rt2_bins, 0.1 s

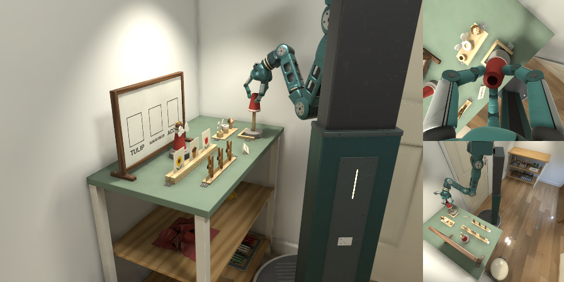R 425 216 192, 20 18 -96, -35 -91 -24, 35, tips 0 -26 152, 24 14 152, -21 12 152. Base. Camera -1028 458 548, 93 -2 -36, -3 -100 -1

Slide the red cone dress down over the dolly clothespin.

0 128 129 115 127 129 128 222 128 128 128 128 128 128 128 128 128 128 128 128
